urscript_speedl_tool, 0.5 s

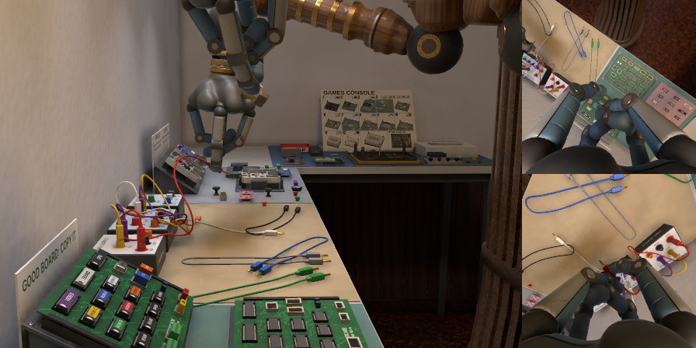R -90 201 1207, -9 100 0, -100 -9 -2, 0, tips 0 20 148, 13 0 176, 0 -24 107, -13 1 176. L -11 16 810, 21 93 31, 97 -15 -19, 0, tips 0 -20 149, 20 0 179, 0 24 107, -20 0 179. Base. Camera 383, 0 18 98, 100 0 0

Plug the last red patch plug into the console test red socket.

speedl(in_tool([0.017, 0.079, -0.009, -0.49, -0.11, 0.53]), a=5) # right
rq_move(255) # right
set_thumb([0.000, 0.000, 0.000]) # right
set_index([0.000, 0.000, 0.000]) # right
set_middle([0.000, 0.000, 0.000]) # right
set_ring([0.000, 0.000, 0.000]) # right
speedl(in_tool([0.000, -0.001, 0.000, 0.00, 0.00, 0.00]), a=5) # left
rq_move(255) # left
set_thumb([0.000, 0.000, 0.000]) # left
set_index([0.000, 0.000, 0.000]) # left
set_middle([0.000, 0.000, 0.000]) # left
set_ring([0.000, 0.000, 0.000]) # left
set_base([0.000, 0.000, 0.000])
